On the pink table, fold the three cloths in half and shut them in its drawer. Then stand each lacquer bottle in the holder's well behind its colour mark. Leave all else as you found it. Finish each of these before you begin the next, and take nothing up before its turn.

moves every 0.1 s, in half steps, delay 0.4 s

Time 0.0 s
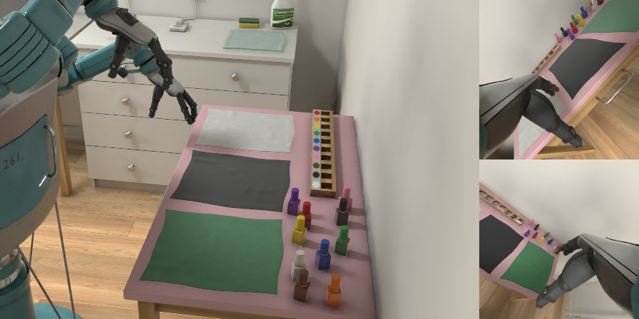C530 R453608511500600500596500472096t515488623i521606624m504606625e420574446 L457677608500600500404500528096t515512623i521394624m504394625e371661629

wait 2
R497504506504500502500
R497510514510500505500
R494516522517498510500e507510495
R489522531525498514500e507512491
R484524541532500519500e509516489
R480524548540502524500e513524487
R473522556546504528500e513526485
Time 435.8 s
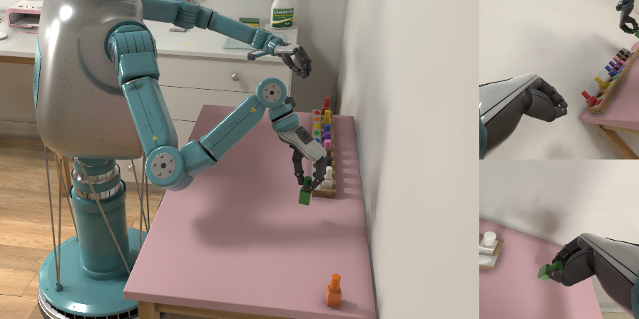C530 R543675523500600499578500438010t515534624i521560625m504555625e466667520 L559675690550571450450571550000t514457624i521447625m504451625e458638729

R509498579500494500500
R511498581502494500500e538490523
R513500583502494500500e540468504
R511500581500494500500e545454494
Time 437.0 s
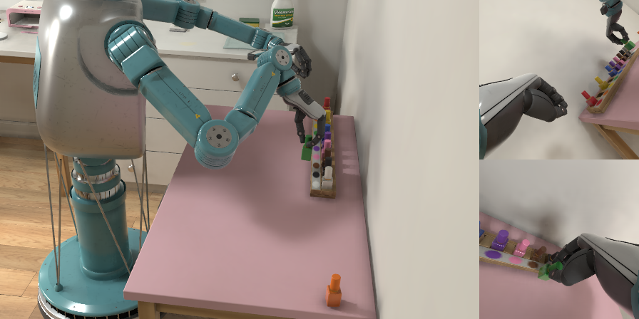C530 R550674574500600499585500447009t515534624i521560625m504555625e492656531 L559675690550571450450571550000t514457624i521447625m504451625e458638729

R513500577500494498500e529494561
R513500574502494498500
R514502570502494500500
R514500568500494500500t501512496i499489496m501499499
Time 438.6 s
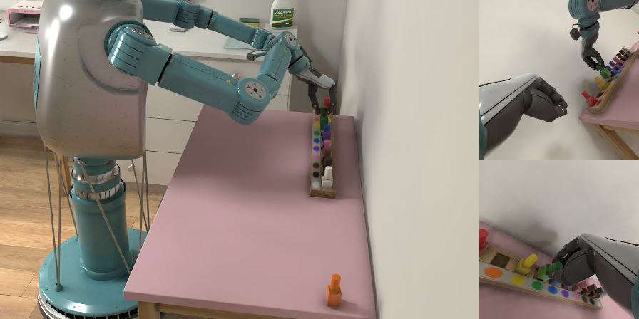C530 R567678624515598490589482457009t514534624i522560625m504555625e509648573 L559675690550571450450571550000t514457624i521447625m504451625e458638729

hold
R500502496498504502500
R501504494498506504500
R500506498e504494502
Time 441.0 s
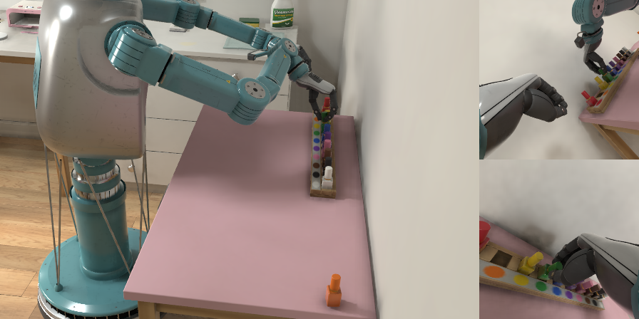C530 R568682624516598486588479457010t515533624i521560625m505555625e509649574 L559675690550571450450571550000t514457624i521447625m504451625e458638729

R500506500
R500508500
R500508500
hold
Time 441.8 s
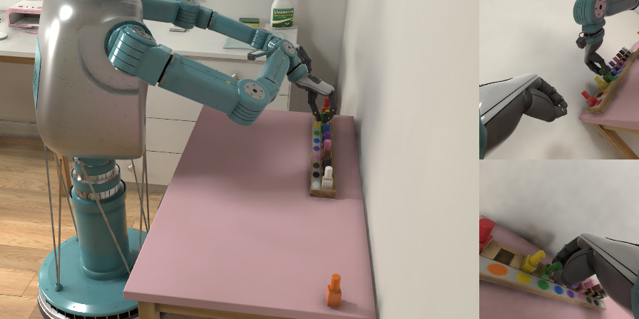C530 R568683624517598486588479458010t515533624i521560625m505555625e509650574 L559675690550571450450571550000t514457624i521447625m504451625e458638729

R509506493513500513500
R509506491513500515500
R509506491513500515500
R509504493511500511500
R505504494507500507500
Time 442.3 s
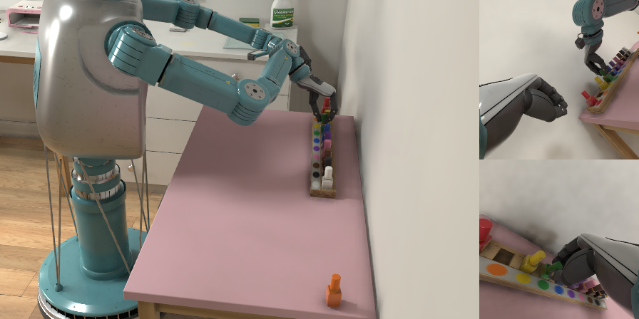C530 R568684624513599489589484457010t515533624i521560625m505555625e509650573 L559675690550571450450571550000t514457624i521447625m504451625e458638729

R502502498
hold
hold
Rt501508498i499493498
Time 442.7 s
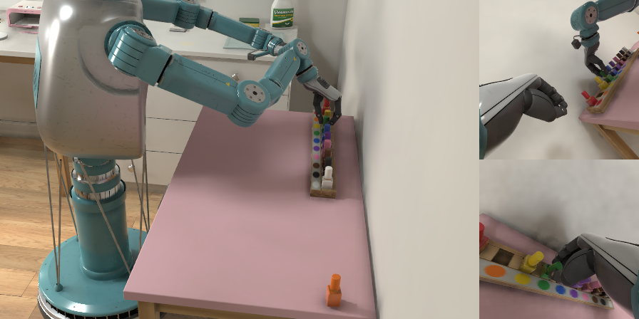C530 R570685622503600498590497456010t515533624i521560625m505555625e509649571 L559675690550571450450571550000t514457624i521447625m504451625e458638729

Rt500503499i500498499
Rt500499500i500501500m500501500
Rt500499500i500501500m500502500
Rt500498500i500501500m500502500
Rt500497500i500502500m500503500
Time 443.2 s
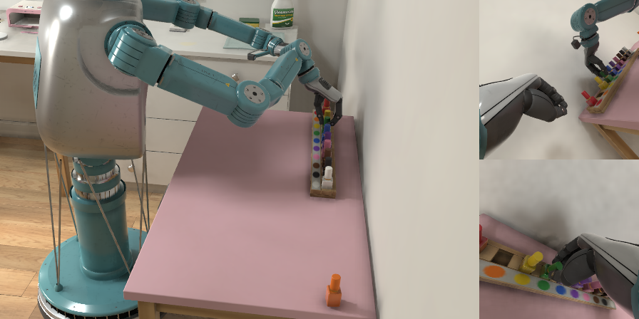C530 R570685622502600499590498456010t515533624i521561625m505555625e509650571 L559675690550571450450571550000t514457624i521447625m504451625e458638729

Rt500494500i500505500m500508500
Rt500490500i500511500m500515500
Rt500491500m500514500
hold
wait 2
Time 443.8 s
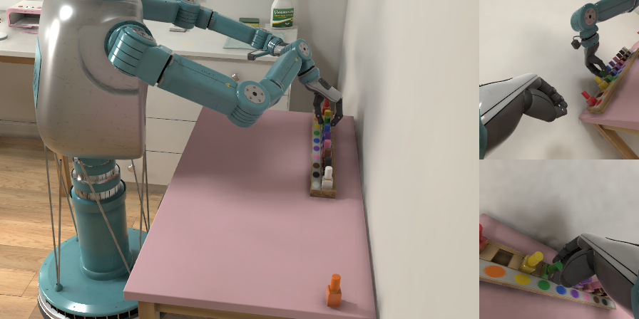C530 R570685622502600499590498456018t515529625i522564626m504560625e509650571 L559675690550571450450571550000t514457624i521447625m504451625e458638729

hold
hold
hold
hold
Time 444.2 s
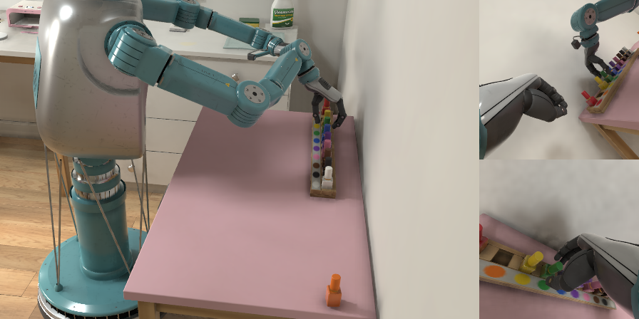C530 R570685622502600499590498456039t515520625i522574626m504574625e509650571 L559675690550571450450571550000t514457624i521447625m504451625e458638729

R500498500
R500484500
R500468500
R500462498
R499464494498504502500
R498466482500508500500
R497470468500510500500
R496476451500512500500e503488466
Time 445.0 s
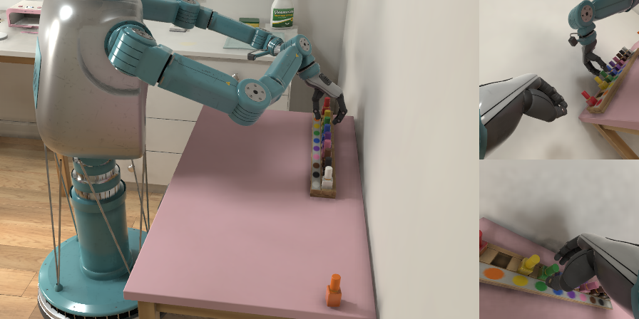C530 R570681622502600500590498456039t515520625i522574626m504574625e509648571 L559675690550571450450571550000t514457624i521447625m504451625e458638729

R493482445500512500500
R493490443500510500500
R493498443500508502500
R493500443500508502500
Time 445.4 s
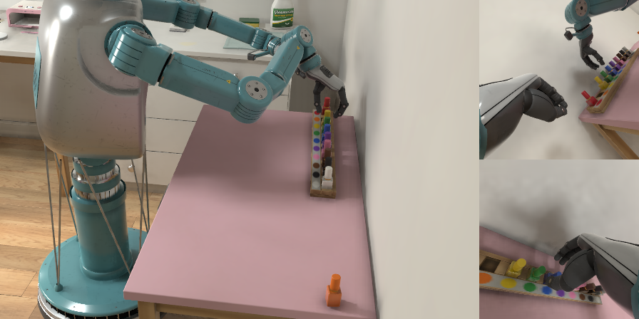C530 R569674617502600499587498451039t515520625i522574626m504574625e511646569 L559675690550571450450571550000t514457624i521447625m504451625e458638729

R493500439500508502500
R494500437500508500500
R494500435500508500500
R492500433500508500500
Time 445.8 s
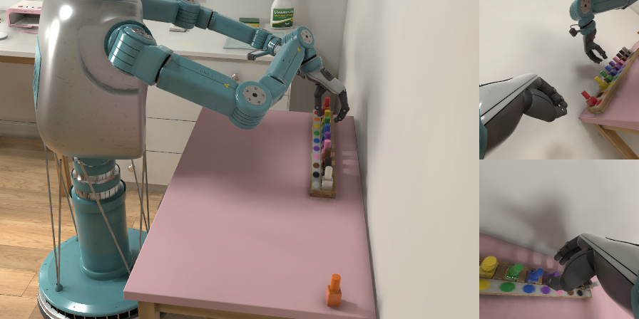C530 R568672605501600499584498445039t515520625i522574626m504574625e510645560 L559675690550571450450571550000t514457624i521447625m504451625e458638729

R492500431500508500500
R492500429500508500500e481492444
R492500427500508502500e479488444
R491500425500508502500
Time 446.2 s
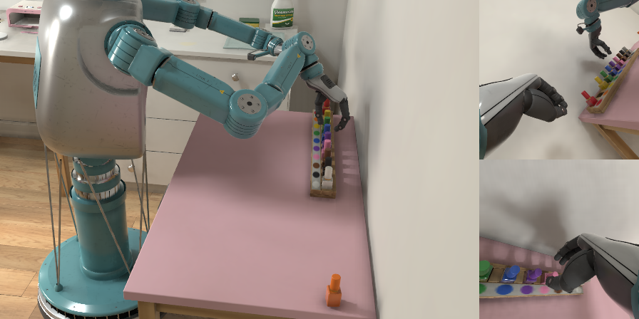C530 R566672591501600500580499440039t515520625i522574626m504574625e507646550 L559675690550571450450571550000t514457624i521447625m504451625e458638729

R491500423500508500500
R491500421500510500500
R491500419500510500500
R491500419498508500500
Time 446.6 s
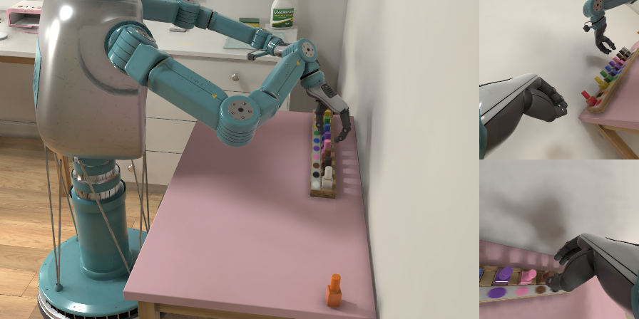C530 R565672576501600500577499436039t515520625i522574626m504574625e503645538 L559675690550571450450571550000t514457624i521447625m504451625e458638729

R491500419500508500500
R489500417500510500500
R489500417500510502500
R491500417500508502500e462462454
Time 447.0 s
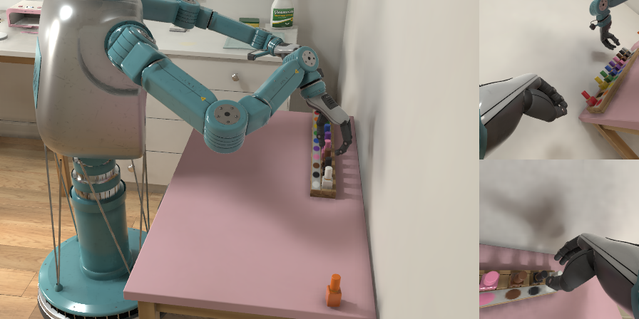C530 R563672559501600500572499431039t515520625i522574626m504574625e496643526 L559675690550571450450571550000t514457624i521447625m504451625e458638729

R491500417500508500500
R490500415500510500500
R490500415500510500500
R491500417500510500500
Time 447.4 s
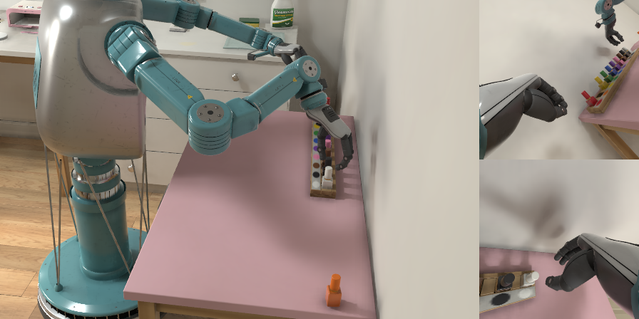C530 R561672541501600500568499426039t515520625i522574626m504574625e488638516 L559675690550571450450571550000t514457624i521447625m504451625e458638729

R491500417500510500500
R491500419500508500500
R491500419500508500500
R489500421500508500500
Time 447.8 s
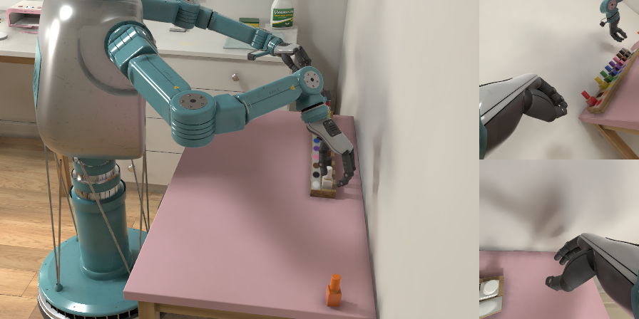C530 R559672523501600500562499422039t515520625i522574626m504574625e480629507 L559675690550571450450571550000t514457624i521447625m504451625e458638729

R489500421500510500500
R491500423498510498500
R493500425498508498500
R492500427500508500500
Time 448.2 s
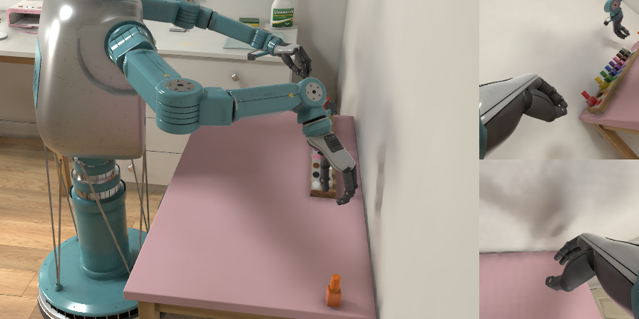C530 R557672506500600500557500418039t515520625i522574626m504574625e473620503 L559675690550571450450571550000t514457624i521447625m504451625e458638729

R492500429500508500500
R492502433500508500500
R492500433500508500500
R492500435500508500500
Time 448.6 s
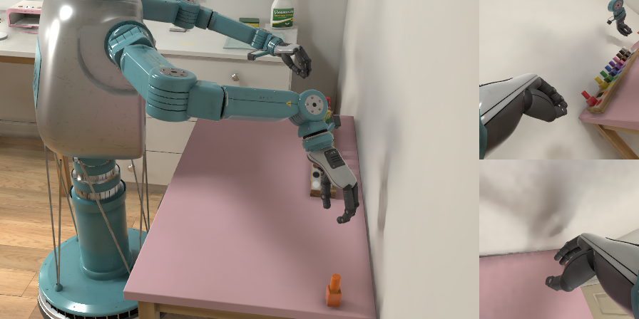C530 R555673492501600499552499415039t515520625i522574626m504574625e469613501 L559675690550571450450571550000t514457624i521447625m504451625e458638729

R493502439498508500500
R493502441498506500500
R493502443500506500500
R493510441500506500500
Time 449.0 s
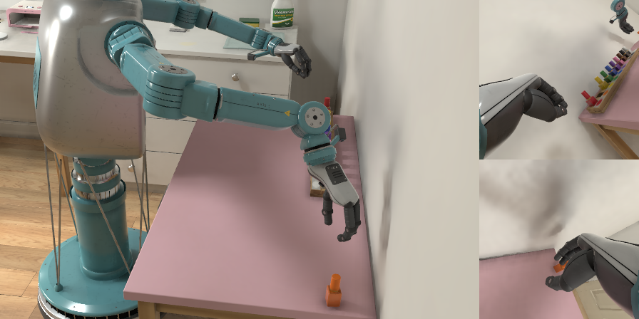C530 R553673477501600500547500412039t515520625i522574626m504574625e469611501 L559675690550571450450571550000t514457624i521447625m504451625e458638729

R495518441
R496524451498504500500
R497528466498504500500
R498532482
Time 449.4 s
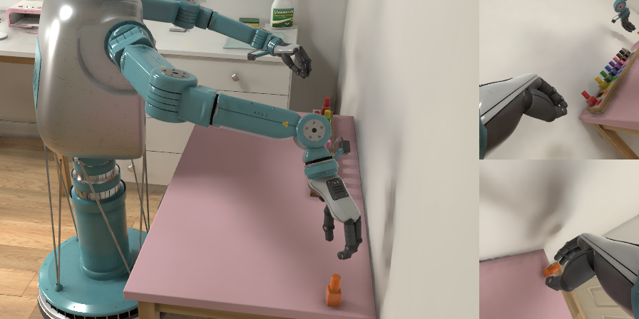C530 R552673463500600500542500409039t515520625i522574626m504574625e470613501 L559675690550571450450571550000t514457624i521447625m504451625e458638729

R501536494
R500540500
R500538500
R500524500
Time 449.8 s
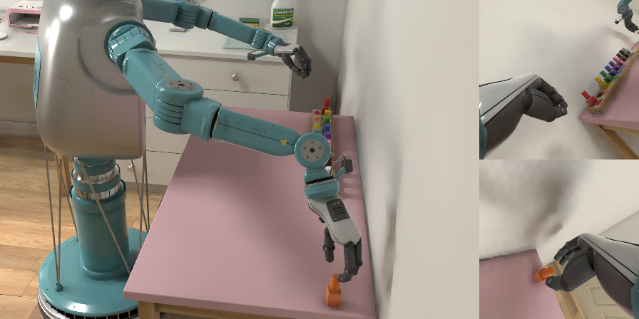C530 R551678454500600500540500408039t515520625i522574626m504574625e473620503 L559675690550571450450571550000t514457624i521447625m504451625e458638729

hold
hold
hold
Rt500504500i499497500m500498500
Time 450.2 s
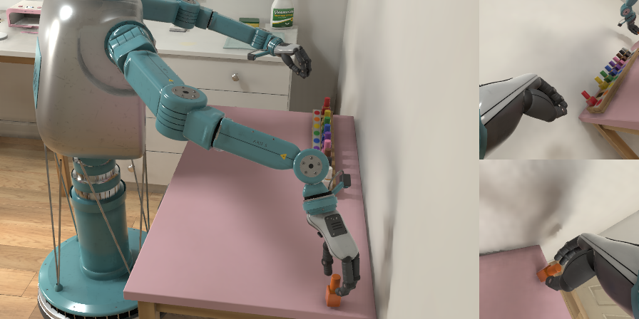C530 R551686453500600499540499408039t515520625i522574626m504574625e474624504 L559675690550571450450571550000t514457624i521447625m504451625e458638729

Rt500506500i499494500m500495500
R498500498t500506500
Rt500505500i500494500m500495500
Rt500505500i500494500m500495500
Rt500505500i500494500m500495500
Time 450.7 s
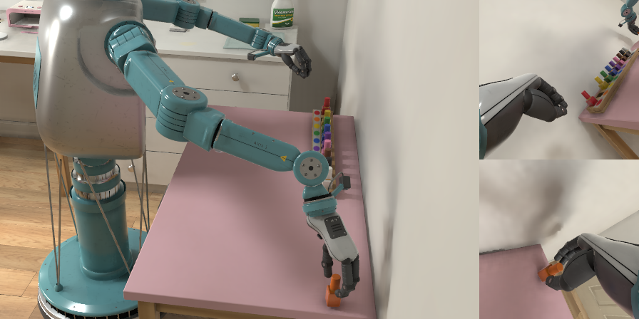C530 R551687453500600499540499408036t515522625i521572626m504573625e474624504 L559675690550571450450571550000t514457624i521447625m504451625e458638729

Rt500505500i500494500m500495500
Rt500504500i500494500m500495500
Rt500505500i500494500m500495500
Rt500500499i500499499m500495500
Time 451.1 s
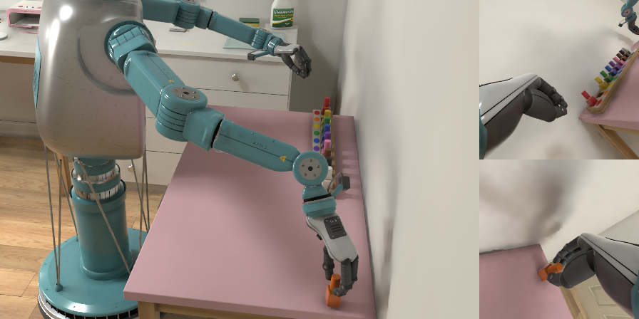C530 R551687453500600499540499408022t515529625i521564626m504566625e474624504 L559675690550571450450571550000t514457624i521447625m504451625e458638729

Rt500500499m500495500
Rm500495500
Rm500495500
Rt501504499i500498499m500500499
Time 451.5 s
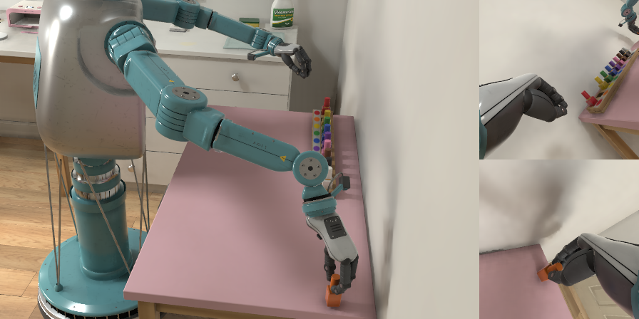C530 R551687453500600499540499408014t515532625i521560626m505560625e474624504 L559675690550571450450571550000t514457624i521447625m504451625e458638729

Rt501511497i500494498m500499498
Rt501516495i500491497m500497497
Rt501513496
Rt501509498i499493498m500497499
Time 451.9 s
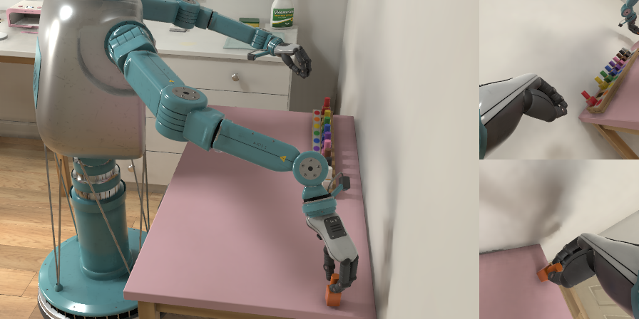C530 R551687453500600499540499408013t515530624i521560625m504555626e474624504 L559675690550571450450571550000t514457624i521447625m504451625e458638729

hold
hold
Rt501510497m500498499
hold
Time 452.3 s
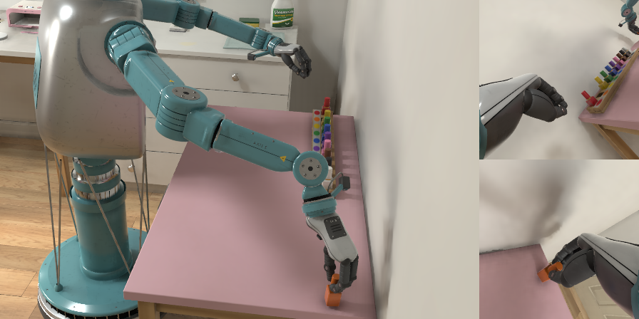C530 R551687453500600499540499408010t515533624i522559625m504556624e474624504 L559675690550571450450571550000t514457624i521447625m504451625e458638729

hold
hold
hold
hold
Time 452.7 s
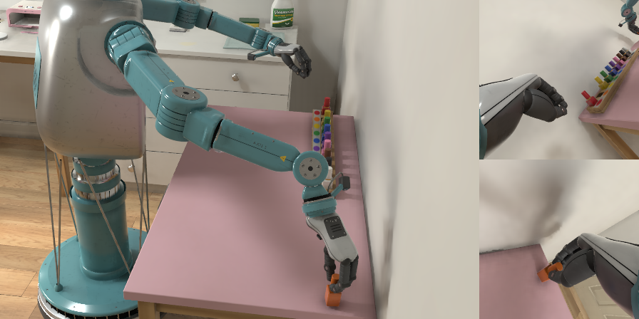C530 R551687453500600499540499408011t515532624i521559625m504556625e474624504 L559675690550571450450571550000t514457624i521447625m504451625e458638729

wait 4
R500484500
R500468500
R500466504
R497474510502498500500
R492480523502496500500
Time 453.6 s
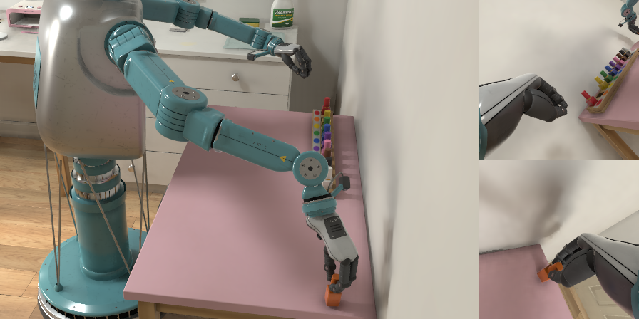C530 R551687453500600499540499408010t515533624i521560625m504556625e474624504 L559675690550571450450571550000t514457624i521447625m504451625e458638729

R487482535500494500500
R484484549500494500500t500510497i500492497
R483486559t500512497i500491497m500497499
R480488564502496500500t501513496i500490497
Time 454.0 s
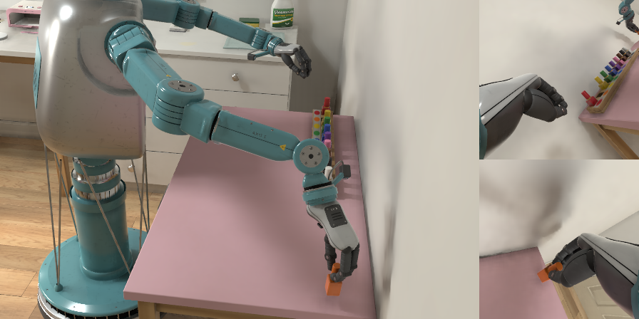C530 R550680454500600500541500409010t515533624i521560625m504556625e472620503 L559675690550571450450571550000t514457624i521447625m504451625e458638729

R482490567502494500500t501514496m500496499e476462498
R486492565502492500500i499489496m501495498
R492496564502490502500t502514496
R494496562500490502500t502512497i499490497
